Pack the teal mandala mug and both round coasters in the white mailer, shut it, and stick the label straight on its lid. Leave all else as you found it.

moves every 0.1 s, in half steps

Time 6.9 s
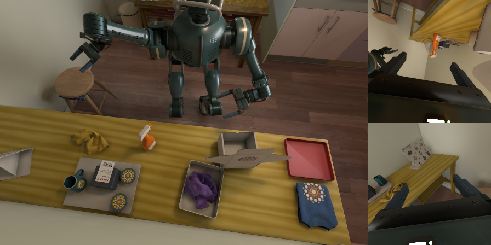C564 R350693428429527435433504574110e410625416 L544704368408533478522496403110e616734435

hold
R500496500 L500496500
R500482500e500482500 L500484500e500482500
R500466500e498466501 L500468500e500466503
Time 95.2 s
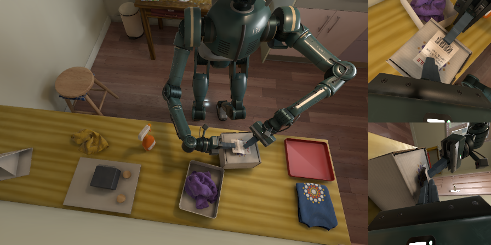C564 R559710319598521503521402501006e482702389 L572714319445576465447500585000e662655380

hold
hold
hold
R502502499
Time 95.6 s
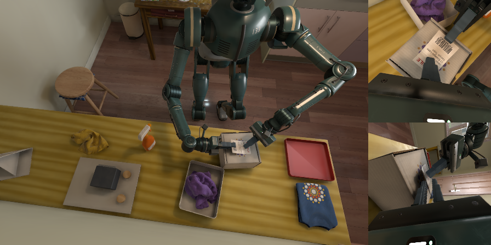C564 R558710320598521503521402500014e482702389 L572714319445576465447500585000e662655380

hold
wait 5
R502502499
hold
hold
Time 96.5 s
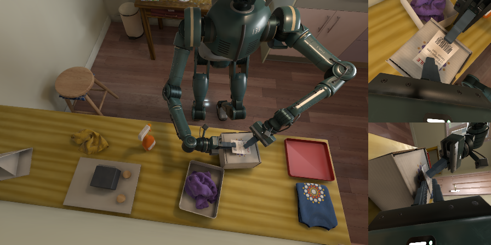C564 R559710320598521504521402500014e482702389 L572714319445576465447500585000e662655380

hold
R486498498
R470496497e479494498
R458496497500498500500e473492500
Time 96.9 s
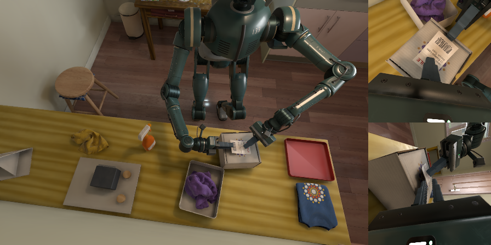C564 R554710319598521504521402500014e480702389 L572714319445576465447500585000e662655380

R450492497 L501514502
R439480495 L497500500
R435470496500500500513 L488484501
R435460496501500504500 L467482499
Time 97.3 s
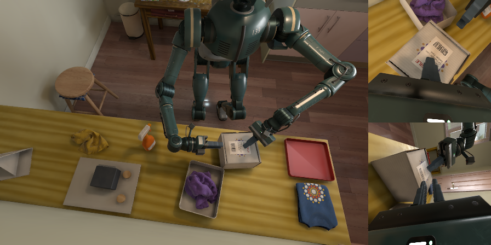C564 R541705319598521504521402500020e473699390 L571712319446577466447500585000e661654380

R439452498500500510537 L454492499e466490478
R448446497499500516500 L464508499
R456444498499500518536 L483514500
R464450499500500517500 L496516501
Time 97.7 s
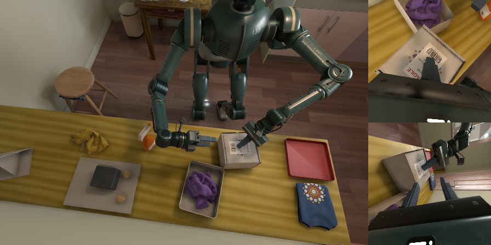C564 R530693318594533504533406501056e466692389 L564713319446577466447500585000e656654376

R472460499500500513500 L500512500
R484478499499500508500
hold
hold
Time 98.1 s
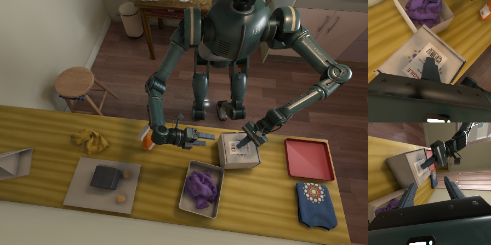C564 R527688318593538503538407501069e463688387 L564714318445576465447500585000e656654376

L497494500
L489484498
R500500500 L469484498
L456494501
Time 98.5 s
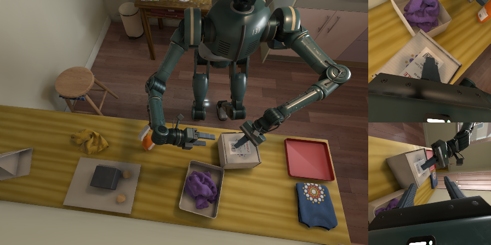C564 R527689318593538504538407501069e463688387 L559711318446577466447500585000e653654375

L466506501
L484516499
L497516500
L500512500
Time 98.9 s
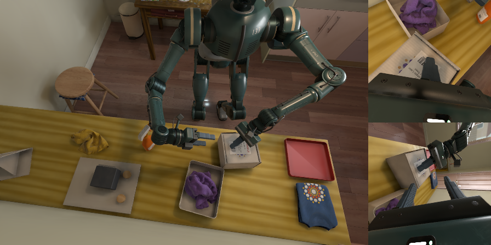C564 R527688318593538504538407501069e463688387 L556714318446577466447500585000e649655373

L500508500
hold
hold
L500492500e499486498
L504472502502500499521
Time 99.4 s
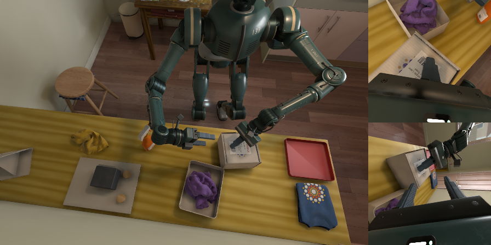C564 R527689318593538504538407501069e463688387 L556713318446577466447500585000e649654373

L514446509
L529434519500500500540
L539428523500500500539
L542430526500500500540
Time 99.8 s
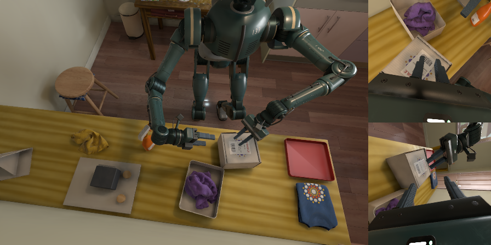C564 R527689318593538504538407501069e463688387 L560702321446577466446500584026e656647377

L538438524500500500540
L530452520e529472523
L516472511
hold
